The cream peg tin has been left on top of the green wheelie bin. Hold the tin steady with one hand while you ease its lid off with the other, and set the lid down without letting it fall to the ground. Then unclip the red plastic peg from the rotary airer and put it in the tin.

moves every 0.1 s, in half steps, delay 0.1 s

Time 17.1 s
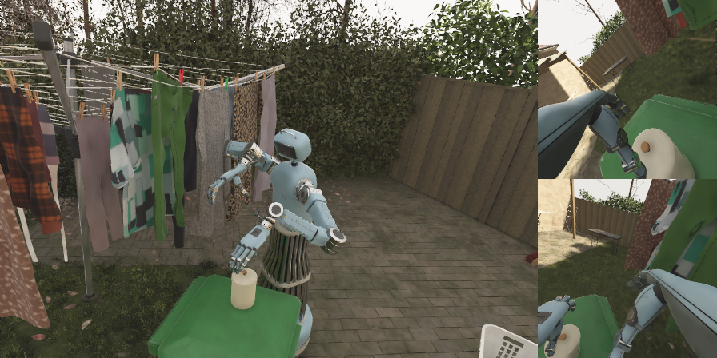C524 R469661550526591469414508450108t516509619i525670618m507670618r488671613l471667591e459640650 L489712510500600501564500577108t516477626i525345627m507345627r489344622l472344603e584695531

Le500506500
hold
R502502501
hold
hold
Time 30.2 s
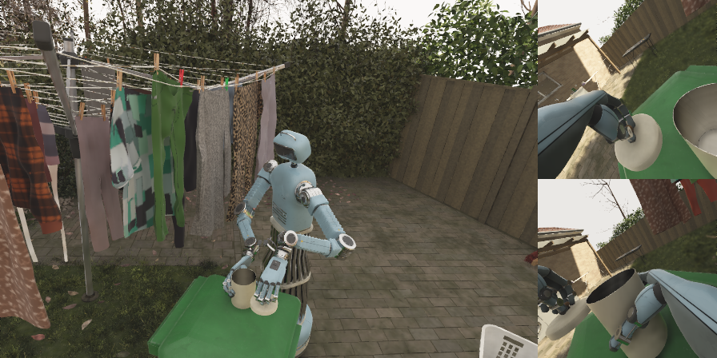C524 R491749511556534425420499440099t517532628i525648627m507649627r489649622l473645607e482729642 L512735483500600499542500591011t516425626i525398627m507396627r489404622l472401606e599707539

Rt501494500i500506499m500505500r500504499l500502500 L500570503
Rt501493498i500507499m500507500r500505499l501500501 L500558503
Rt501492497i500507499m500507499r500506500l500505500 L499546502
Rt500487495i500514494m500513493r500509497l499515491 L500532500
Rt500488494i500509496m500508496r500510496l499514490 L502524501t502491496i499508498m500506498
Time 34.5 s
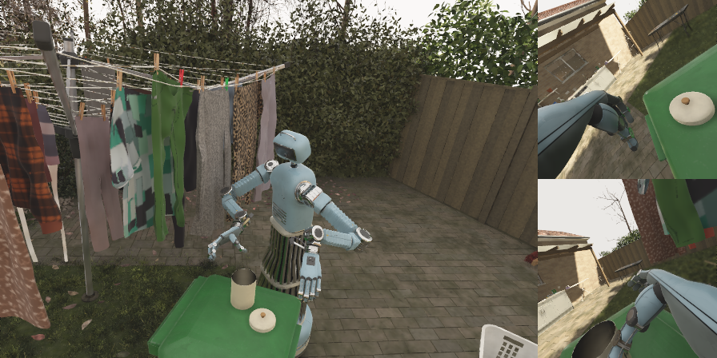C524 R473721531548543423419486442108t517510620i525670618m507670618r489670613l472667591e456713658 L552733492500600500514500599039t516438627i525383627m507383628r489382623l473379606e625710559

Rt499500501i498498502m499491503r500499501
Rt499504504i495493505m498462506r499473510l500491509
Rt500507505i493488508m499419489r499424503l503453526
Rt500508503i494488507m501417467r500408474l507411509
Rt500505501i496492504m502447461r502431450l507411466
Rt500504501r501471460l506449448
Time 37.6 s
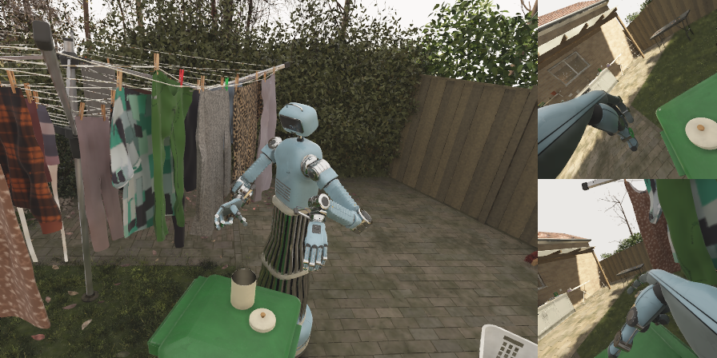C524 R473681530547543423420485442073t517523626i516655627m507569581r491563572l480561563e475694658 L552694492500600500514500599039t516438627i525383627m507383628r489382623l473379606e619683559

R502460501e514468499 L499460502e496464502
R500458500e513466498 L500458500e496464502
R500458500e513466498 L500456500e496464502
R499456502e513466498 L500456503e496464502
R499458502e513468498 L500458503e496466502
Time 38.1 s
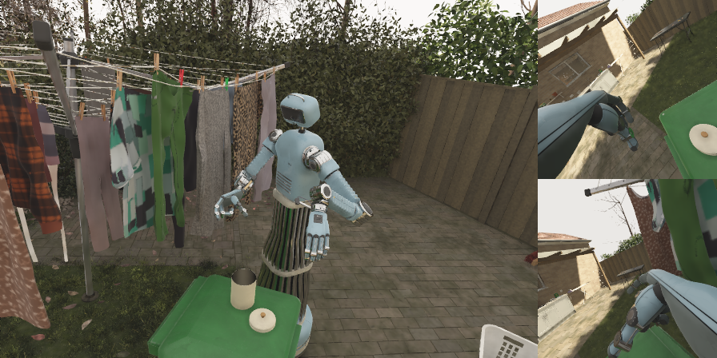C524 R473670531547544423420485442073t517523626i516655627m507569581r491563572l480561563e479684658 L552682492500600500515500599039t516438627i525383627m507383628r489382623l473379606e618673560

R502460501e514468496 L500458500e494466500
R502460501e514468496 L500460500e496466502
R500458500e514468496 L500460500e496466502
R500460500e514468496 L499460502e496468502
R499460502e514468496 L499458502e493468502
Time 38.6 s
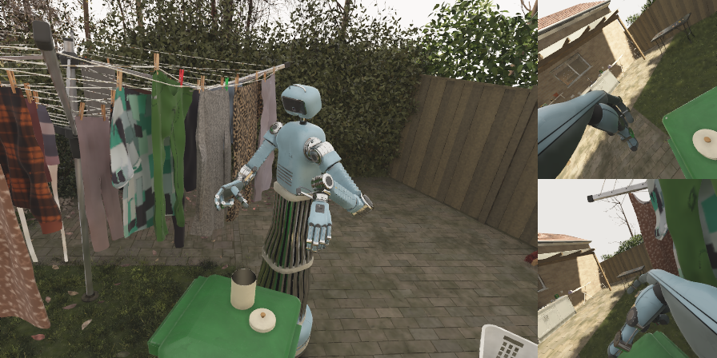C524 R473658530547543423420485442073t517523626i516655627m507569581r491563572l480561563e482675657 L552671492500600500514500599039t516438627i525383627m507383628r489382623l473379606e617663560

R499460502e515468498 L500460503e493468502
R500460503e517468496 L500460503e495468503
R502462501e520470496 L502462501e495468503
R500466500e521470497 L500466500e493472505
R500474500e521474497 L500472500e493476508
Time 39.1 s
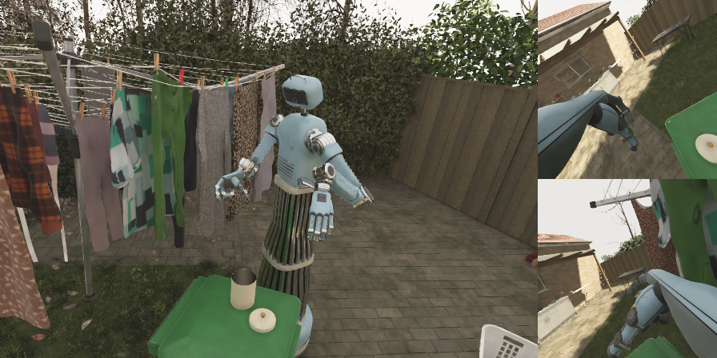C524 R473647531547543423420485442073t517523626i516655627m507569581r491563572l480561563e487666656 L552660493500600500514500599039t516438627i525383627m507383628r489382623l473379606e615654561

R499480502e521484497 L499480502e492486506
R500490503e520496496 L500490503e492496503
Re514502496 Le494502500
hold
hold
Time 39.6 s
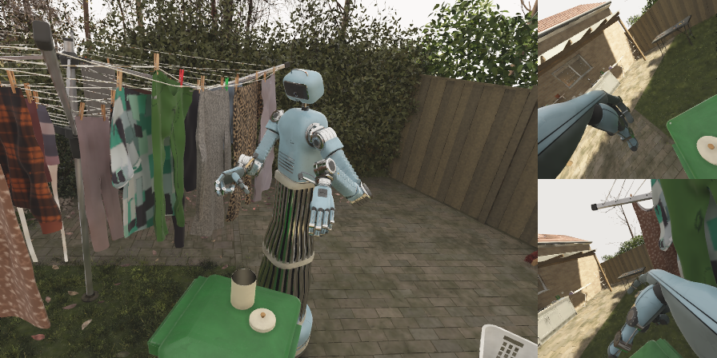C524 R473643531547544423420485442073t517523626i516655627m507569581r491563572l480561563e492663655 L552656493500600500514500599039t516438627i525383627m507383628r489382623l473379606e613651562

R499496502
L499496502
R499490502t500507501i500490501
R496472502499504504500t499509502i500487500e486490495
R495450503498506509500t500511500i500488500e471480493
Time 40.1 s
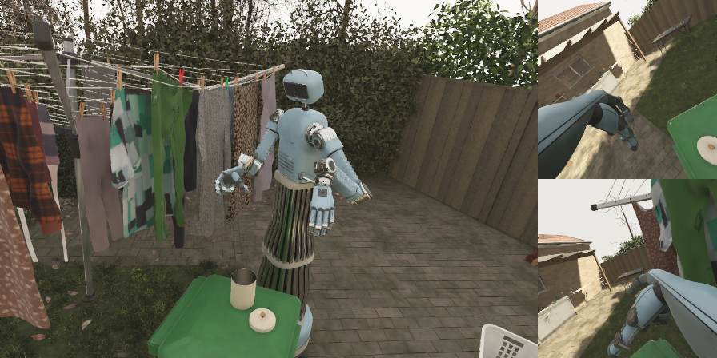C524 R473642531547543423420485442070t517524627i516652627m507569581r491563572l480561563e492663655 L552656493500600500514500599039t516438627i525383627m507383628r489382623l473379606e613651562

R493432505496508510500t500510500i500488500e458468490
R492418503495510512500t500511500i500488500e450456488
R490408505495512514500i500488500e440444487
R489404509495512514500i500488500e434432488
R487404515495514514500t500505499i500488500e433424489
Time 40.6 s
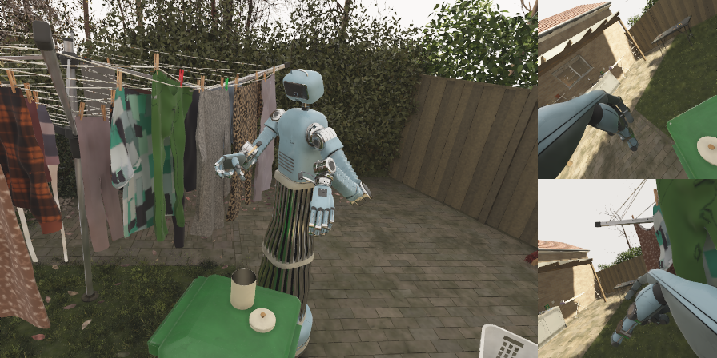C524 R470623531535545418417474450044t516540629i516630627m507569581r491563572l480561563e480652652 L552656492500600500514500599039t516438627i525383627m507383628r489382623l473379606e613651562

R486406519494516513500t500506500i500488500e436416492
R484406521494516510500t500510500i500495500e440408496
R485406524494516510500t500510500i500496500e447404497
R482408530494518510500t500511499e463420494
R481412534493518508500t500511499e481444491
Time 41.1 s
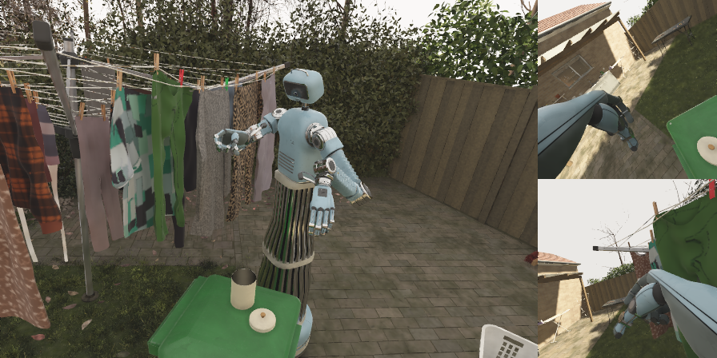C524 R465597536517543411414462465026t517551628i516616627m507569582r491563572l480561563e463629650 L552656492500600500514500599039t516438627i525383627m507383628r489382623l473379606e613651562

R481412537492518506500t499503500e491456489
R480416538493520505500t499500500i500497500m500499498r500500498l500500498e494458489
R481422540493520505500t499505499i500499500m500499500r499500500l501500500e495462490
R483432538495518503500t499504499i500501500r500500501l501500500e495466493
R485444532495514503500t499505499r500500501e495470496
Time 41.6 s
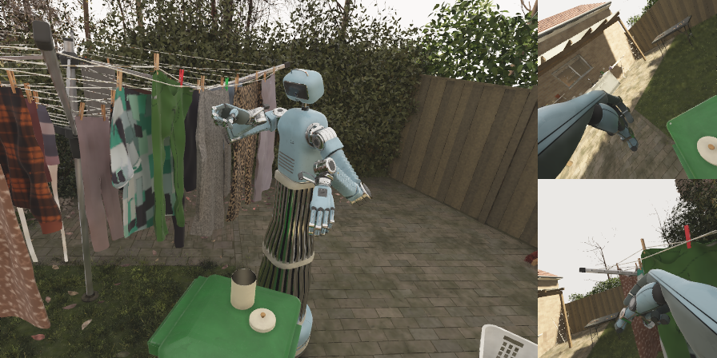C524 R459573546498538407412455484017t517558628i516613627m507569582r490563571l479561562e459615648 L552656492500600500514500599039t516438627i525383627m507383628r489382623l473379606e613651562

R489458522496510502500t499503500i500501500
R494480513497506500500
hold
R500500500
hold
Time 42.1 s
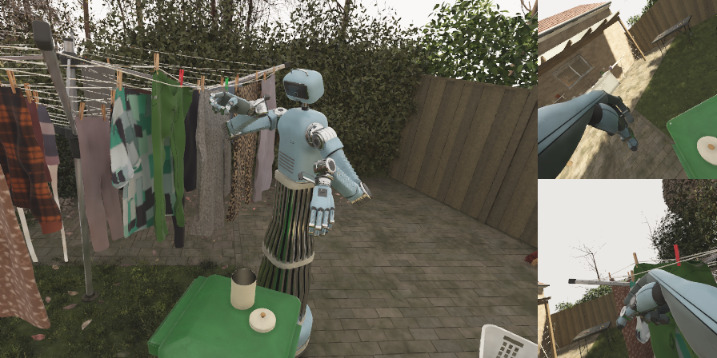C524 R456564551490535407412454492013t517563627i516615627m507569582r491563572l480561563e459611647 L552656492500600500514500599039t516438627i525383627m507383628r489382623l473379606e613651562

R502500501497498500500
R505498504492496503500
R507496504483494507500
R509496505478492507500
R512496505474488509500
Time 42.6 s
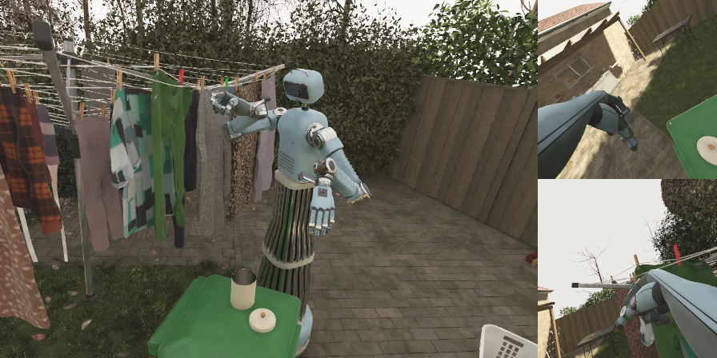C524 R457564551492528404413451493013t517563627i516615627m507569582r491563572l480561563e459613648 L552656492500600500514500599039t516438627i525383627m507383628r489382623l473379606e613651562

R514494505471486512500
R517490504470488513500e502538515
R524482505468490515500e505528507
R533472505471492518500
R540460503472496520500
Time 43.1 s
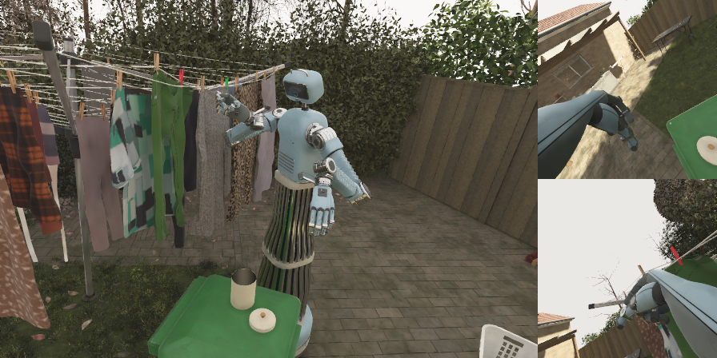C524 R462560552501501400420440499013t517563627i516615627m507569582r491563572l480561563e459623652 L552656493500600500514500599039t516438627i525383627m507383628r489382623l473379606e613651562

R541446501472502520500
R540430503474510517500e520472456
R534416506477518514500e521454449
R528408511478524510500e525446447
R518406516480526504500e519424453
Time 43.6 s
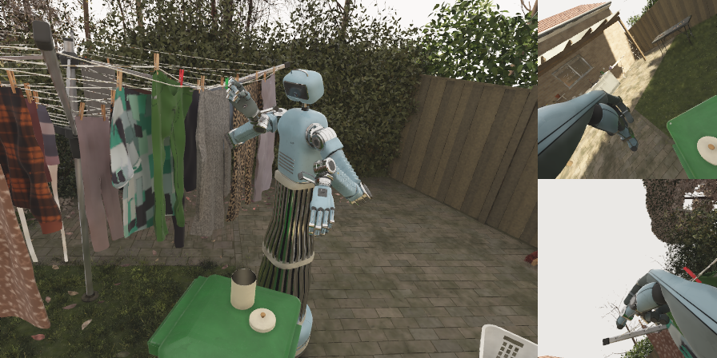C524 R473542553497477403432429519013t517563627i516615627m507569582r491563572l480561563e464619643 L552656492500600500514500599039t516438627i525383627m507383628r489382623l473379606e613651562

R509408521484528500500e517416462
R500414527490530494500e518408468
R492422533492532488500e519416472
R485430535493530483500e527430475
R480438535499528480500 L500498500
